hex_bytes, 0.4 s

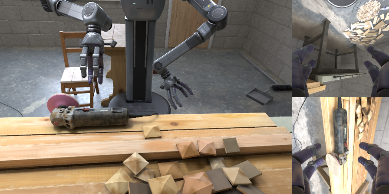R -194 404 704, 5 73 -68, 6 -68 -73, 99, tips 22 -59 176, 22 59 176, -22 59 176, -22 -59 176. L 268 742 1045, 61 67 -42, 57 0 82, 140, tips 23 80 176, 22 -80 176, -22 -79 176, -22 80 176. Camera 1420, 2 57 82, 100 -4 0

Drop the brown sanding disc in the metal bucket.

8047EB79779380580557F800800800800800800800800800800800800800800800800800800142800800800800800800800800800800800800
